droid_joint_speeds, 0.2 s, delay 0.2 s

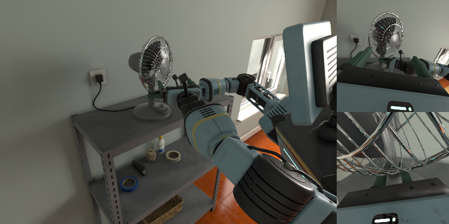R joints -30 111 52 99 -164 31 89, 673 -469 604, 99 -10 -11, -10 -99 0, 33. L joints 140 2 -101 79 -47 -11 -15, 540 -242 748, 34 -93 14, -94 -34 0, 110. Torso joints 439. Camera 512 494 995, 6 -89 -45, -100 -8 1

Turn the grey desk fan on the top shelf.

[0.15, -0.04, -0.07, 0.00, 0.18, -0.19, -0.19, 1.00, 0.02, 0.01, -0.02, 0.02, 0.02, -0.02, 0.00, 0.00, 0.000]
